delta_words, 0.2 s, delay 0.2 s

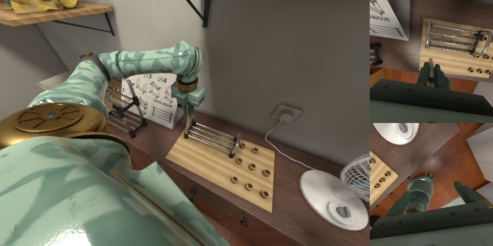R 433 328 -123, -1 100 0, 56 1 -83, 110. L 14 346 365, 5 100 7, 84 0 -54, 15. Base. Head 46 49. Camera 1379, 0 75 66, 100 0 0

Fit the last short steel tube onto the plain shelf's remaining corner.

R right 0 tipaway 0 L left 96 up 28 away 34 cw 4 close 15 B500500500
